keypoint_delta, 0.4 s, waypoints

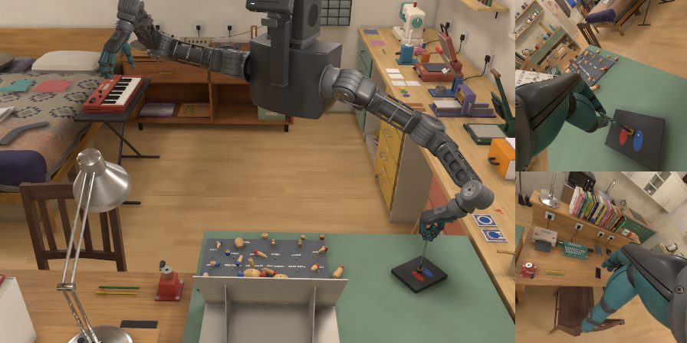R -483 576 1628, 0 100 0, -52 0 -86, 96, tips 15 -12 123, 21 106 124, 4 106 125, -13 107 122. L 560 1010 1236, -2 100 -3, 96 1 -28, 0, tips 14 -39 124, 16 -57 126, 6 -44 67, -10 -42 60. Base. Camera 1186, 0 52 85, 100 0 0

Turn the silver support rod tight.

R500500500 L501500501490499490515500516t502495499i502511497m500500499r500499498 B500500500
